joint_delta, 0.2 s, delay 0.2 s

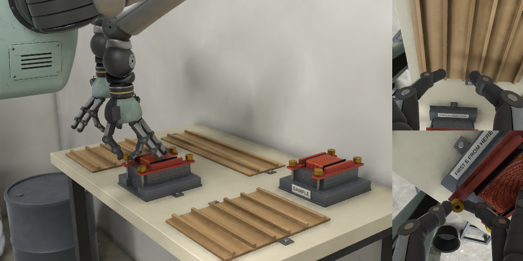R joints 102 -3 -116 125 -62 -5 -101, 290 24 83, 1 0 -100, 71 -71 0, 13, tips 0 -16 144, 23 92 138, 0 14 146, -23 94 137. L joints 107 55 -124 137 -69 -8 -13, 353 254 100, 0 0 -100, 100 1 0, 33, tips 0 26 145, 23 -102 129, 0 -25 147, -23 -102 129. Torso joints 811. Base. Camera -221 -1081 470, 53 81 -27, 83 -55 -3

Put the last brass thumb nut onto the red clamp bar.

R473512515497473487756487t500513494i500505496m500479491r500500500 L500500500500500500500501t500500500i500500500m500500500r500500499
